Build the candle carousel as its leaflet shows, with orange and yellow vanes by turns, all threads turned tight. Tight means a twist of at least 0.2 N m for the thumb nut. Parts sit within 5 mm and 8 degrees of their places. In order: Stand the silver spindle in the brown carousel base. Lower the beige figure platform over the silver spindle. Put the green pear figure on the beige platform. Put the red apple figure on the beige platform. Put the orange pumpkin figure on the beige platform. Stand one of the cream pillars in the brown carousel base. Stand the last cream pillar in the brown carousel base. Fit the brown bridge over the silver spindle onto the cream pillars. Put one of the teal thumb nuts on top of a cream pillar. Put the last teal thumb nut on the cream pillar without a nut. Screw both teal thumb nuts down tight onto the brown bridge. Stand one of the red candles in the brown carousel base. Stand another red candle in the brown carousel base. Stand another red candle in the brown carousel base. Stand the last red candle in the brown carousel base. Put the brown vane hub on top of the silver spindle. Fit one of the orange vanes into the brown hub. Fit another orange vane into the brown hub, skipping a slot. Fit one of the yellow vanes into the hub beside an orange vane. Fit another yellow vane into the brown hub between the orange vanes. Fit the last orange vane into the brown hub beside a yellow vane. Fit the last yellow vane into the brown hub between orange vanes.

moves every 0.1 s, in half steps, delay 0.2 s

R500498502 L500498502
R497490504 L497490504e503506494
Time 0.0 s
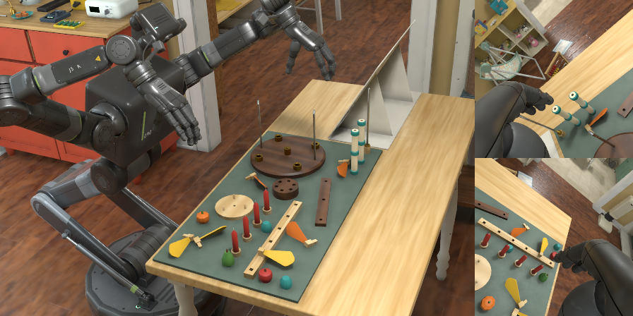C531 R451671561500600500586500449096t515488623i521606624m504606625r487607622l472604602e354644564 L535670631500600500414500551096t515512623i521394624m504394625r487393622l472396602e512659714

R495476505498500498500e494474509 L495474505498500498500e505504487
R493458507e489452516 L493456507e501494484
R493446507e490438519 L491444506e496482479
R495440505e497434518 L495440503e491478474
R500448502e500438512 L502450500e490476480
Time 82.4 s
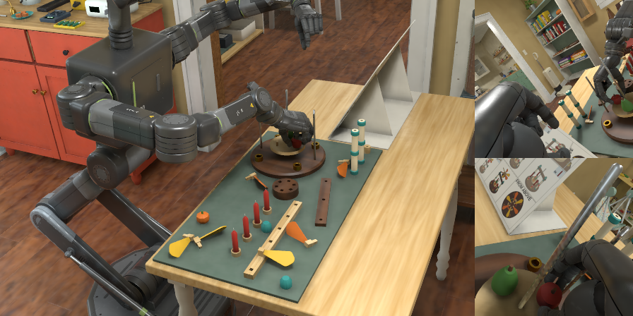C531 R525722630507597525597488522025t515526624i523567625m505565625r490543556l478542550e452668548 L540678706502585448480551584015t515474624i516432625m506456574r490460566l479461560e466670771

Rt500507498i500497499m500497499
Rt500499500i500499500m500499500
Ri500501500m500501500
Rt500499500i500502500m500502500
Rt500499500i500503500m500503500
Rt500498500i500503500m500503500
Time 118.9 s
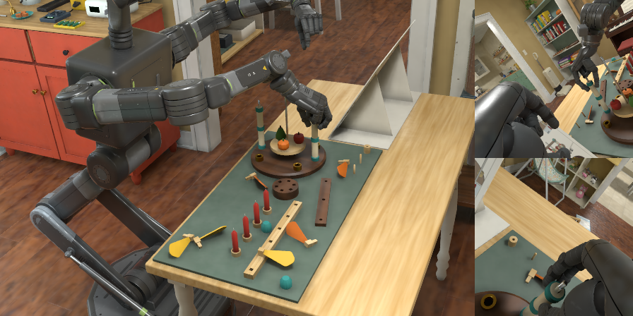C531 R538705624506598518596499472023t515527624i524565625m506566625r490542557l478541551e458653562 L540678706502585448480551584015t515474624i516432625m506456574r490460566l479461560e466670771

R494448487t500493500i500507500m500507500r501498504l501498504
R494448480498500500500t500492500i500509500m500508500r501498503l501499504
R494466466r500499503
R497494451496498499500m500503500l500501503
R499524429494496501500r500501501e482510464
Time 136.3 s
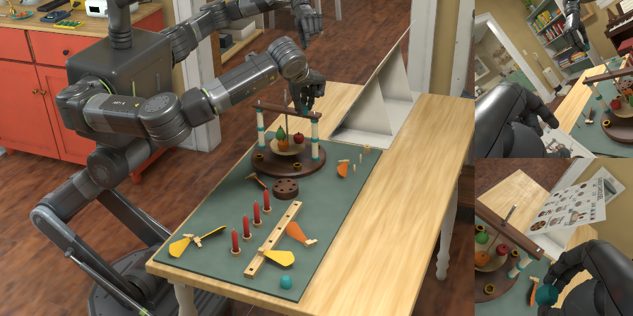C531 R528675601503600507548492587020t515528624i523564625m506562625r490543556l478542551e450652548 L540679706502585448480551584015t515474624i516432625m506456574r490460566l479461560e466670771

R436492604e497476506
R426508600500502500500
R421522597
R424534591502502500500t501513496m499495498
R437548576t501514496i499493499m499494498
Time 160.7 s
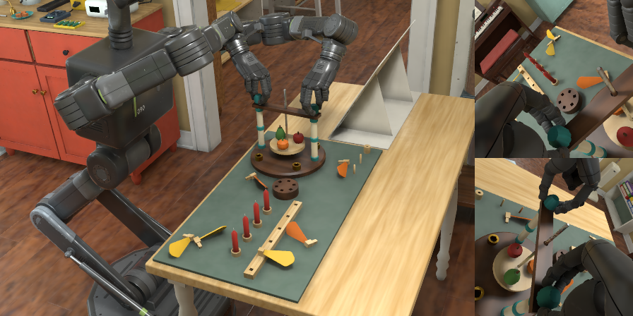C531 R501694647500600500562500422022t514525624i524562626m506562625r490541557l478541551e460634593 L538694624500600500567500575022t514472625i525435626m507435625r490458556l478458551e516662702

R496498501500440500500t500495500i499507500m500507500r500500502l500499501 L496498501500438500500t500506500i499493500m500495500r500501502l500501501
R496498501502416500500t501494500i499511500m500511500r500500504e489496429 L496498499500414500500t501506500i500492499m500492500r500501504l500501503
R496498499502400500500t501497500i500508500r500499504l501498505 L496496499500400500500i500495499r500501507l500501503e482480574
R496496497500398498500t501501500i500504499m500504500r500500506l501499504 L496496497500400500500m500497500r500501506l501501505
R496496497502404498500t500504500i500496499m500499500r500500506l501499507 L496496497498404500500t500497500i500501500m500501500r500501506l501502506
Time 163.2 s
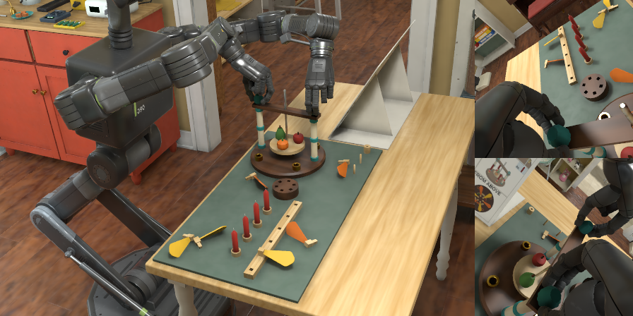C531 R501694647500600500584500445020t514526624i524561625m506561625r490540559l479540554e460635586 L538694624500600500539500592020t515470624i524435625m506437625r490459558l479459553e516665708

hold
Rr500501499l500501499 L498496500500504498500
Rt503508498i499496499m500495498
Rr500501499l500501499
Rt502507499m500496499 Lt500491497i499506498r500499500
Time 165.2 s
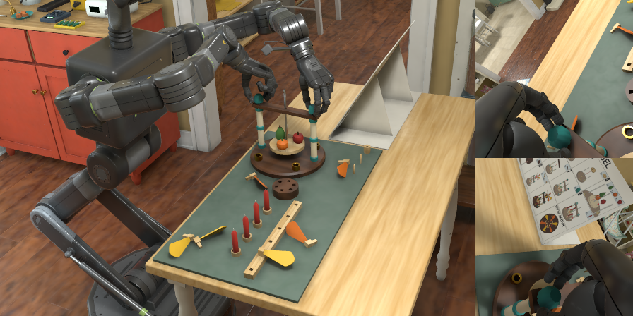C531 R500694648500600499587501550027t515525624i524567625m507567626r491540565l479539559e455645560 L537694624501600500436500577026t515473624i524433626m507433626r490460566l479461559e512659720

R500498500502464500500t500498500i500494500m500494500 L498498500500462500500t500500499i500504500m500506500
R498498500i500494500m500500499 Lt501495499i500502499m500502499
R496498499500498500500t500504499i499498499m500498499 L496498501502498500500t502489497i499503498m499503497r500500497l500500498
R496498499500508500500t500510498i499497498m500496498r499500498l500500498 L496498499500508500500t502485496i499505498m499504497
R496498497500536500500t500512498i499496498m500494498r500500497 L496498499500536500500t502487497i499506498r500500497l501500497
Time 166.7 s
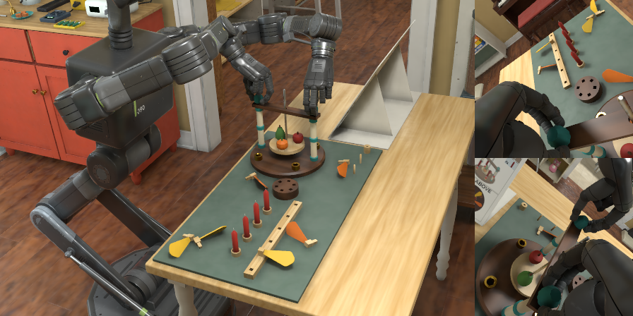C531 R501694648500600500579500439020t514526624i524562625m506561625r491541557l479540552e460635587 L538694624500600500546500589020t515471624i524435625m506436625r490459558l479460552e516666708

Lr499499499l500499499
R498496500500504500500r500501499l500501499 L498496500
hold
hold
L498496500500500500500
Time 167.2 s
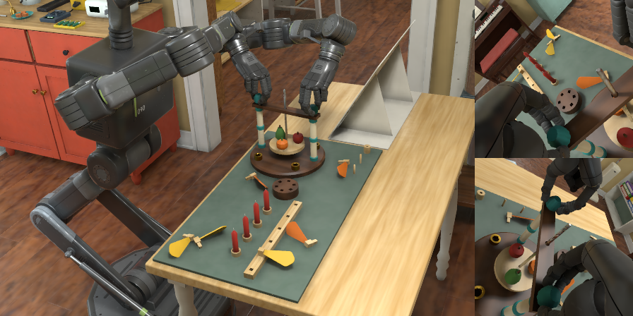C531 R500694648500600500562500422020t515527624i524562625m506561625r490542556l478541551e460635593 L538694624500600500566500575020t515471624i524435625m506436625r490458556l478458551e517666702

Rt501507499i499497499m500496498 Lt500493498i499505499m500503499
Rt500501500i500499500m500499500 Lt500499500i500501500m500501500
Rt500499500i500501500m500501500 Lt500501500i500499500m500499500
Rt500499500i500502500m500502500 Lt500501500i500499500m500499500
R498498500500488500500t500498500i500502500m500502500 L498498500500490500500t500502500i500498500m500498500
R498498502500460500500t500498500i500503500m500503500 L496498499500460500500t500503500i500498500m500497500
R498498502500432500500t501494500i500509500m500509500r500499502l500499501 L496498499500430498500t500506500i500494500m500493500r500501502l500501502
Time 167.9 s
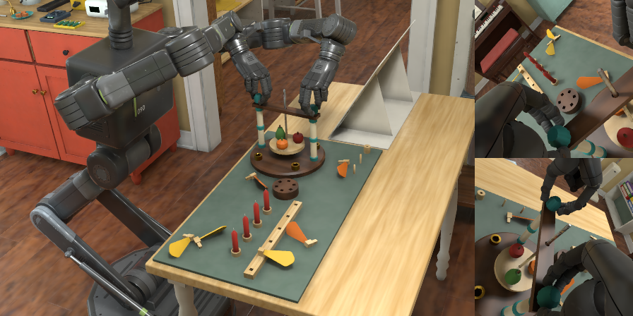C531 R501694648500600500563500422024t514525624i524564625m506563626r490542556l478541551e460635593 L538694624500600500566500576024t515473624i524433626m506435625r490458556l478458551e517666702

R496498501502410500500t501495500i500508500r500499504l500499503 L496498499500410498500r500501504l501503503e485492577
R496498499502400500500t500498500l501497504 L496498499500400500500r501503505l501502505
R496498497502400500500t500501500r500499506l501499505e485522408 L496496499498400500500r500501506l500501503
R496498497500400500500t500505500i500496500m500495500r500499507l501499506 L496498499498402500500t500495500i500505500m500504500r500500506l500500505
R496498499500402500500t500506500i500495500 L496498499498402500500t500494500i500507500m500505500e493474517
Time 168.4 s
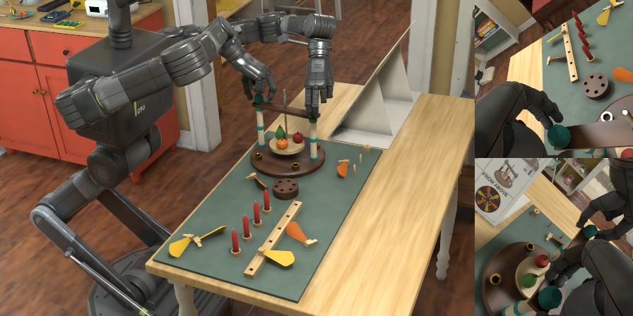C531 R501694648499600500597501475038t515519624i524572625m506572626r490541559l478540554e459636577 L538694625501600501508499600036t515478624i524428626m506428626r490459560l479461554e514665717

R498496500502404500500t500505500i500495500m500494500l500500502 L496496497498404500500i500507500m500505500e500482492
R498498500504412501500t500504500i500494500m500494500 L496496497498410500500t500496500i500507500m500506500
R498500498504422499500t500504500i500495500m500494500 L498498500500420500500t500496500i500507500m500505500
R498500498502452498500t500499500i500494500m500494500 L498498500500452500500t500501500i499502500m500506500
Ri500494500m500499499 L498498500500482500500t500498499i499504499m500501499
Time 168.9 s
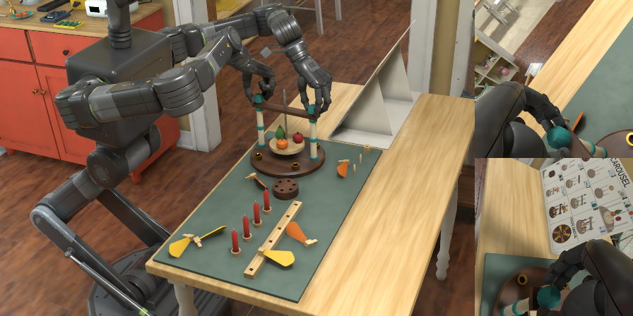C531 R500694648499600499576501565024t515526624i524565626m506564626r490540566l479539559e455649557 L537694624501600500423501564023t515473625i525436626m506435626r490459566l478461559e513659717

R498498502t500504499i499497499m500497498r500500499 Lt502492498i499505498m500502498r500500499l501500499
R496498501500504502500t500510498i499496498m500496498r500500498l500501498 L496498501502502500500t502489497i499506498m500503498r500500497l501500497
R496498499500528500500t501511498r500500497l501500497 L496498499502528500500
R496498499500556500500r500500497l501501497 L498498500500558500500t501491498i499507498r500500497l501500497
R496498501500578500500m500496498r500500497l501501497 L498498500500580500500r500500497
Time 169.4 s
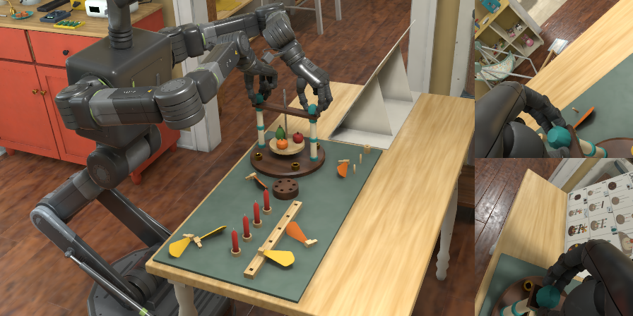C531 R501694648500600500567500574021t515526624i524562625m506562625r490540565l479539559e455651557 L537694624501600500415500553020t515472624i524437626m506436625r490459565l479461558e514659716

R498498502500592500500t502510498i499495499m500495498r500500497e510446555 L498498500500592500500t501490498l500500498
R498496502500598500500t503511498m500494498r500500497l500500498 L496498499500596500500t500489498i498508498m500504499r500500497l500500498
R498496502498598500500t503513497i499494498r500500497l500500498e513452584 L498496500500598500500t501488497l500500498
R498498500498600500500l500500498 L498498500500600500500i498509497r500499497l500499498
R498498500498606500500r500501497l500501498 L500498500500604502500m500505498
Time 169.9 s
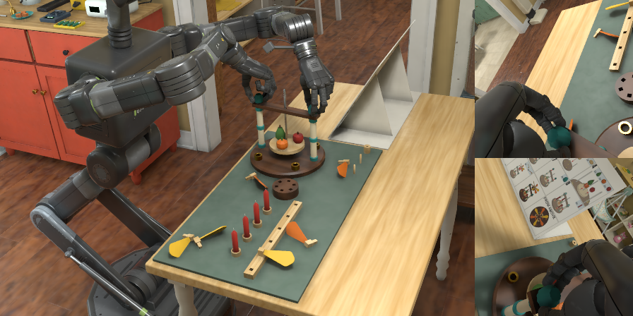C531 R500694648499600500600501504020t514527624i524562626m506562625r490540560l479540554e457637572 L537694624501600501478499598020t515472624i524437626m506437625r490460560l479461554e513665719

R498496500498600500500t503513497 L500498500500600500500t500489497r500499498l500499499
R498498500498588500500e509498583 L498498500500590500500t499489497r500499498l500499499
R498498500498564500500t504513497r499501499l500501499 L496498499500564500500
R498496500500532500500 L498496500500530500500
R498498500500508500500 L498496500r499499499l500499499
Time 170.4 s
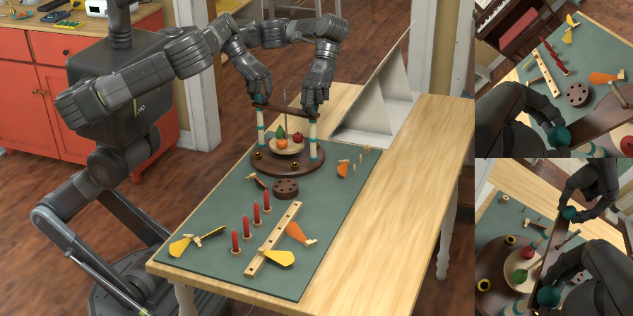C531 R500694648500600500568500427020t514527624i524562625m506561625r490541557l479541552e460635593 L537694624500600500561500579020t516471624i524437626m506437625r490458557l478459552e516668702

Rr500502499 L498498500502500498500t500490498i498509498m500504499
Lt500493498i499507498m500503499
L498496500
Rt502507499i499497500m500497499r500499500 Lt500496499i499504499m500502499
Rt499500500i500499500m500499500 Lt500499500i499500500m500501500
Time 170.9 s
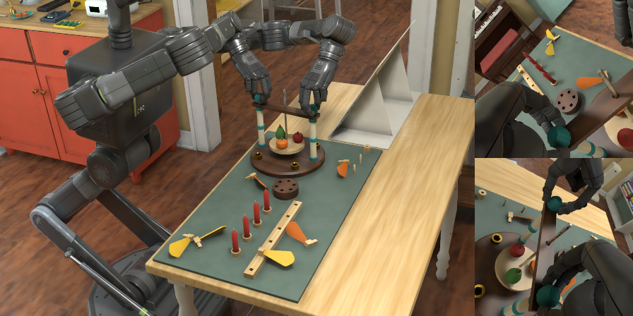C531 R500694648500600500562500422020t515527624i524562625m506561625r490543556l478542551e460635594 L537694624500600500566500575020t515472624i524437626m506437625r490457556l478458551e517668701

Rt500499500i500501500m500501500 L498498500t500501500i500499500m500499500
Rt500499500i500502500m500502500 Lt500501500i500498500m500498500
R498498500500484500500t501498500i500503500m500503500 L498498500500484500500t500502500i500498500m500498500
R498498502500454500500t501498500i500503500m500503500 L496498499500454500500t500503500i500498500m500497500e495498546
R497498504500426500500t501493500i500508500m500510500r500498502l500499503 L496498501500426500500t500507500i500491499m500493500r500501504l501502503
R496498501500406498500t500496500m500508500r500499506e491504419 L496496501500406498500t500505500i499493499l500501503
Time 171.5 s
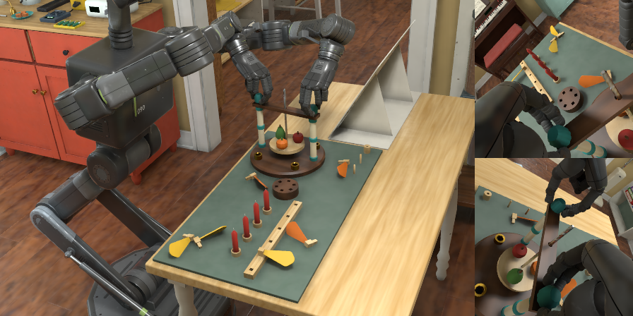C531 R501694649499600500574500432026t515524625i524566626m506565626r490542556l478542551e460634591 L538694624500600500554500584026t515474624i524433626m506434625r490457556l478458551e516667706

R496496499502398498500t500498500r500499505l501498506 L496498499500398500500r500502506l501502506
R496496497502400500500l500499503e485522408 L494496497498400500500i499500500r500500504l500501504
R498498498502402500500t500508500i499494500m500494500r500500505l501499505 L496498497498400500500t500494500i500505500m500505500r500501506l501501505
R498498498502402500500 L496498499498402500500
R498498498500406500500t500507500i500494500m500494500 L498496500500406500500i500505500m500505500
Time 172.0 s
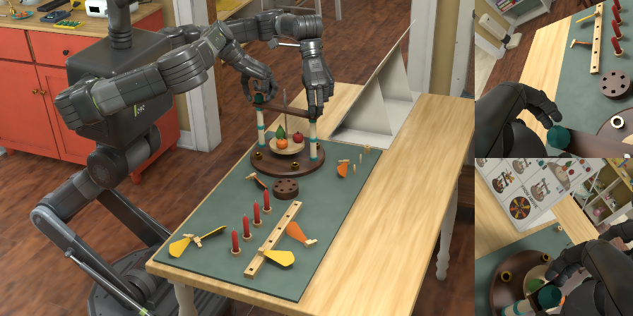C531 R501694649500600499600501506037t515520625i524572626m506572626r490540562l478540556e458637572 L537694625501600501476499597037t515479624i523427625m506428625r490459562l478461557e513665719

R498498498502414500500t500506500i500494500m500494500 L498496498500414500500t500496500i500505500m500505500e507476473
R498498500502428498500t500501500i500494500m500494500e497542471 L498496498500426500500t500496500i500505500m500505500
R500498500502458498500t500500499i500494499m500497499 L498498500500456500500t500501500i500505500m500505500
Rt500507498i500497499 Li500505500m500501500
Rt500513497i499496498m500498498r500500498l500500498 Lt501498500i500501500m500501500
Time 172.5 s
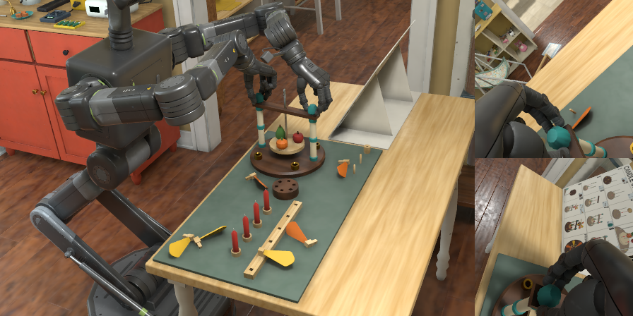C531 R501694649501600500567500574022t515526625i524563626m506563626r490541566l479539560e455650557 L537694624500600500415500553023t514474625i524436626m506437626r490460566l479461559e514658716

R496496499500506500500t500514497m500498499r500500497 L494498499502508500500t501492499i500502499m500503499r500500499
R496496499500534500500m500497499r500500497l501500497 L496498499500534500500t501488497i499504498m500505498r500500497l500500497
R498496500500564500500t501513497i499495499m500496499r500500497 L496498499500562500500l501500497
R498498502500584500500i499494498m500495498r500500497l501500497 L496498499500582500500t501491498r500500497
R498496500500592500500t503515496i499493498m500494498r500500497e509448561 L498498500500594500500i499506499m500505498r500500497l501499498
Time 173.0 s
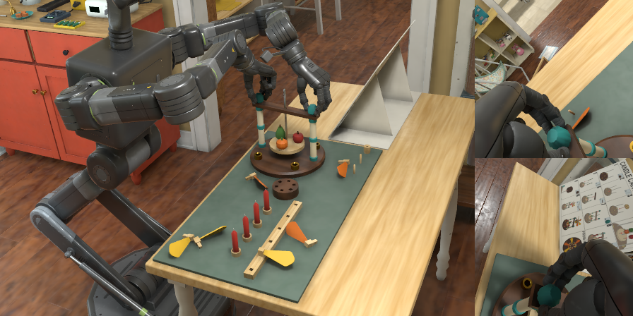C531 R501694649500600500582500557020t514528625i524563625m506564625r490540562l479539557e455646559 L537694625500600501429500571020t515472624i524436625m506437626r490460564l479461557e513660719

R498496500500598500500i499494498r500500497l500500498 L498496500500598500500t500491498m500506498l500500498
R498496500500598500500r500501497l500500498e514460588 L498498500500596500500t500489497i499507498m500507497r500500497l500500498
R498496500498602500500m499494498l500500498 L498498500500600500500t500488497r500499497l500500498
R498496498498606500500 L498498500500606500500l500499498
R498496498498598500500t503515496r499501498l500501499e511492592 L498498500500598500500t499488497r500499497l500499498e513506429
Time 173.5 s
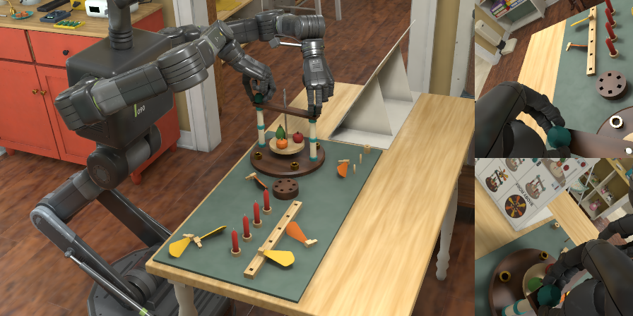C531 R501694649499600501596501472020t514528625i524563625m507563625r490541558l479539553e458635579 L537694624500600501510499599020t516471624i524436625m506438625r490460559l479460554e514666716

R498496498498586500500 L496498499500584500500t499489497r500499498l500499498
R498496500498556500500e509516549 L496496499500556500500
R496498499500524500500t504515496r500502499l500501499
R496496497500506500500 L498496500500504498500r500499499l500499499
L498496500500500498500
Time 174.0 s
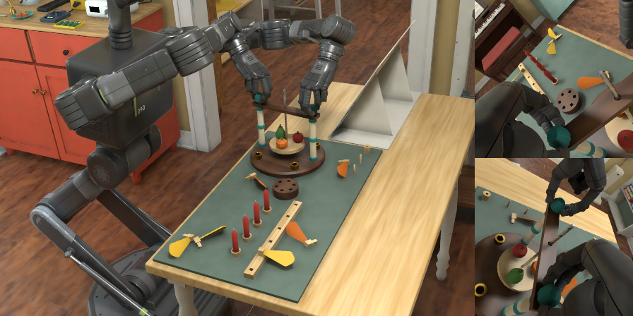C531 R501694649500600500563500422020t515528625i524563625m506563625r490542556l478541552e461636594 L537694624500600500566500575020t515471624i524436625m506437625r490459557l478459551e517667702

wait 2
Rt502510498i499495499m500497499 Lt500493498i499505499m500504498
Rt500502500i500499500m500499500 Lt500498500i500501500m500501500
Rt500499500i500501500m500501500 Lt500501500i500499500m500499500
R498498500500496500500t500499500i500501500m500501500 L498498502500496500500t500501500i500499500m500499500
R500498500500470500500t500498500i500502500m500502500 L496498501500470500500t500502500i500498500m500498500
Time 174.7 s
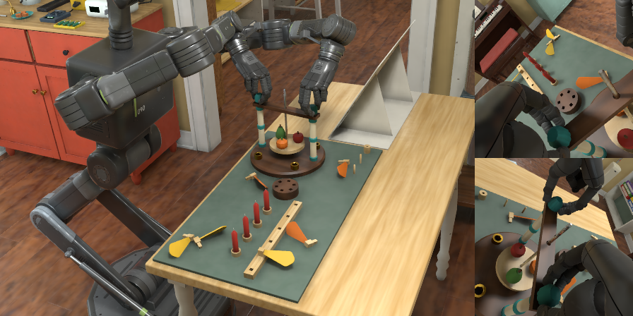C531 R501694649500600500562500422021t515527625i524564626m506563626r490543556l478541551e461636594 L537694624500600500566500575021t515472625i524435626m506437626r490458556l478458551e517667702

R500498502500438500500t500498500i500503500m500503500 L496498501500440500500t500503500i500498500m500498500e490500561
R498498502500414500500t500494500i500507500m500507500r500499502l500499501 L498498500500414498500t500506500i500494500m500492500r500501502l500501501
R496498499500402500500i500507500m500507500r500496504l501497503 L498496500500400498500i500494500m500491499r500503503l501502505
R496498497502398500500r500499505l501498505e487520406 L496498497498396500500m500494500r500501506l500501504
R496498497502400500500t500506500i500497500m500497500r500499508l501499507 L496496497498400500500t500496500i500503500m500503500r500501508l501502507
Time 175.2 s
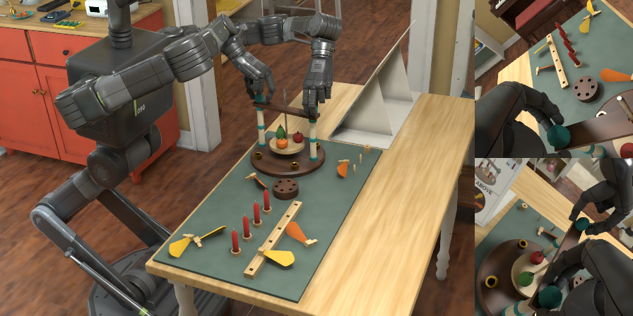C531 R501694649500600499595500469035t515521625i524571626m506571626r490542558l478540552e459636580 L537694625501600501514499599035t515478625i524429626m506428625r490459558l478459552e514666716

R496498497502402500500t500509500i499494500m500494500 L496498499498402500500t500493500i500506500l501501505e492472521
R498498498502402500500i499494500r500499504 L496496499498402500500i500507500m500506500e498478500
R498498500502408500500t500507499i500494499m500494499 L496496499498408500500t500495500i499507500m500505500e506494479
R500498500502418500500t500501499i500494500m500494500 L496496497500418500500t500495500i499507500m500505500
R500498498502442500500i500495500m500495500 L498498498500442500500t500501500i500502500m500506500
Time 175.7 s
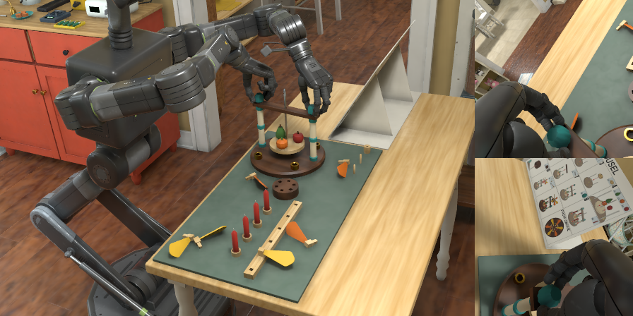C531 R501694649500600499583501555023t515527625i524565625m506566626r490540566l479539559e456646560 L537694625500600500431500573024t515472625i524435626m506433626r490460566l479461559e513661720

Rt500506499i500499500m500500499 Lt501499500i500504499m500501500
Rt500512497i499498498m500500498r500500499l500501499 L498498502500494500500t502492498i499505499m500501499
R496498501500500500500t500516496i499496498m500497498r500500497l501500497 Lt503486496i499506498m500502498r500500497l500500498
R498498500500518500500t501516496i499495498l501500497 L496498499502518500500t502488497m500503498
R498498500500548500500t501514496i499494498r500500497l501500497 L498498500502550500500r500500497l501500497
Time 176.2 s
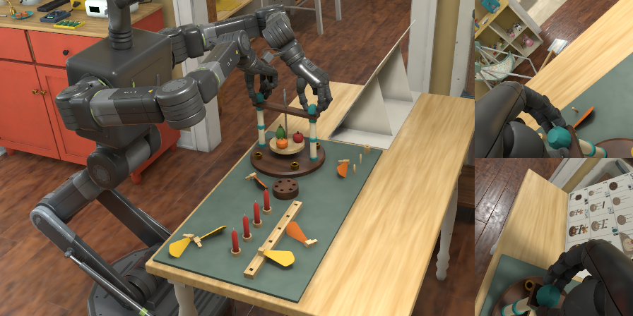C531 R501694649500600500567501575021t515528625i524564625m506564625r490540565l479539559e456651558 L537694625500600500415501552021t514472625i524437626m506436625r490460566l479461559e514660716

R498498502500576500500r500500497l500500497 L498498500500576500500t502490498r500500497
R498498502500590498500i499493498m500495498r500500497e505442548 L498498500500590500500r500500497l501499498
R498498500500596498500r500500497l500500498 L498498500500596500500t501489497i498508498m500504499r500500497l500500498
R500498500498598500500 L498498500500596500500t500488497i498509498r500500497l500500498
R500498500498602500500t503513497r500501497l500501498e515464594 L498498500500598500500t500487496i498510497l500500498
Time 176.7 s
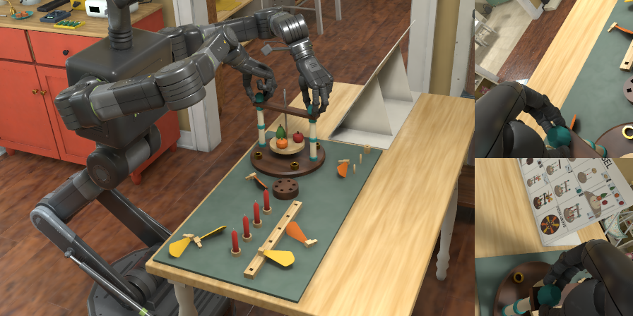C531 R501694649500600500598500518020t514529624i524564625m506564625r490540560l479539554e457640567 L537694625500600501465499594020t515471624i524436626m506436625r490460560l479460555e513664721

R500498500498604500500 L498498500500604500500r500499498l500499498
R498496498498604500500 L498498500500604500500l500499498
R498496498498592500500t504515497i499495499m500496499r499501499l500501499 L498498498500592500500t501488497m500505498e512498427
R498498500498574500500 L496498497500574500500t501489497r499499499l500499499
R498498500498540500500e506514532 L496496499500540500500t501490498i499509498m500504499
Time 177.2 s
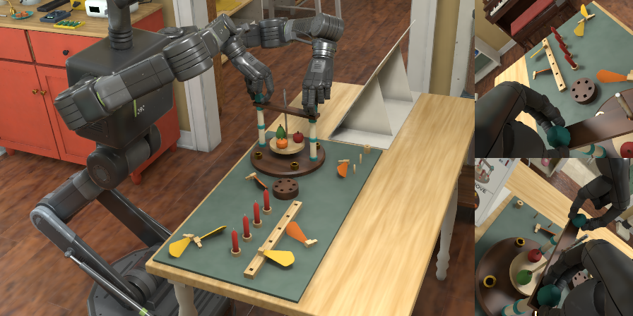C531 R501694649499600500575500434020t514528625i524563625m506563625r490541557l478540552e460635590 L537694625500600500552500585020t515471624i524436626m506436625r491460557l479460552e516668706

R498498498500514500500t505514496r500502499l500501499 Lt500491498i499508498m500503499r500499499l500499499
Lr500498499
Li499507498
R498498500 L498498500
hold
